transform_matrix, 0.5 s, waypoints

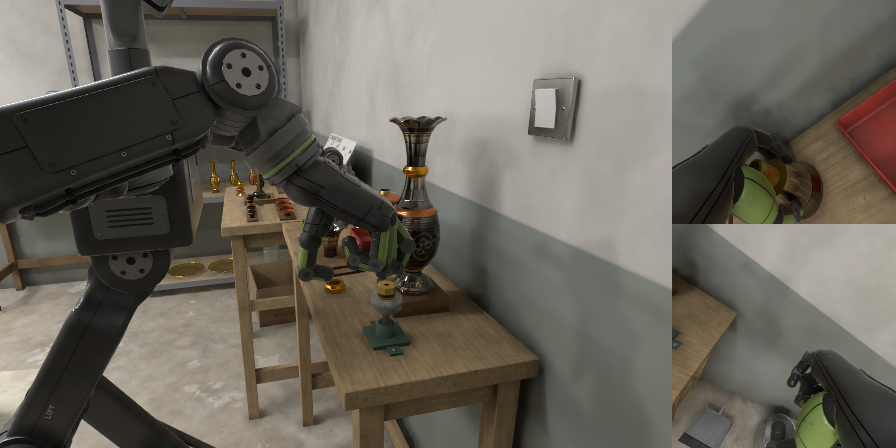R 286 -410 241, 0 0 -100, 99 -17 0, 26, tips 17 18 106, 16 76 108, 6 44 74, -10 40 66, -21 39 59. L 572 485 41, 0 1 -100, -100 0 0, 42, tips 15 -18 124, 24 -74 125, 6 -76 126, -9 -41 58, -21 -40 52. Base. Camera 178 -793 429, 22 93 -30, 97 -23 -2
right matrix: 0.165 0.986 0.002 0.286 0.986 -0.165 0.003 -0.410 0.003 0.001 -1.000 0.241; gripper: 0.026; thumb: 0.017 0.018 0.106; index: 0.016 0.076 0.108; middle: 0.006 0.044 0.074; ring: -0.010 0.040 0.066; little: -0.021 0.039 0.059
left matrix: 0.003 -1.000 -0.005 0.572 -1.000 -0.003 0.007 0.485 -0.007 0.004 -1.000 0.041; gripper: 0.042; thumb: 0.015 -0.018 0.124; index: 0.024 -0.074 0.125; middle: 0.006 -0.076 0.126; ring: -0.009 -0.041 0.058; little: -0.021 -0.040 0.052
base: 0.000 0.000 0.000

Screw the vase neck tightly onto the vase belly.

right matrix: 0.165 0.986 0.002 0.286 0.986 -0.165 0.003 -0.409 0.004 0.002 -1.000 0.241; thumb: 0.016 0.018 0.106
left matrix: 0.044 -0.999 -0.007 0.565 -0.999 -0.044 0.000 0.424 -0.001 0.007 -1.000 0.116; gripper: 0.027; thumb: 0.016 -0.038 0.120; index: 0.023 -0.065 0.124; middle: 0.006 -0.064 0.123; ring: -0.010 -0.042 0.056; little: -0.021 -0.042 0.051
